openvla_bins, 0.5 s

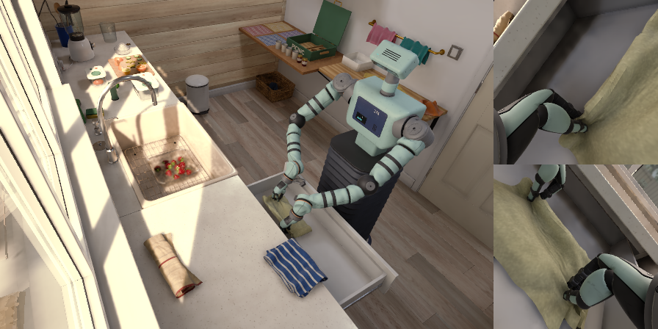R 165 187 1732, -4 73 68, -83 35 -43, 1, tips 12 26 104, 18 39 105, 3 41 105. L 194 320 1577, 18 66 73, 91 -38 13, 0, tips 13 -31 106, 18 -42 106, 4 -42 106. Base. Camera 2063, 6 -74 -67

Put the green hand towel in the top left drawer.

124 117 120 128 128 128 0 128 129 128 128 127 127 128 126 128 128 128 128 128 128 128 1 128 128 128 128 128 128 128 128 128 128 128 128
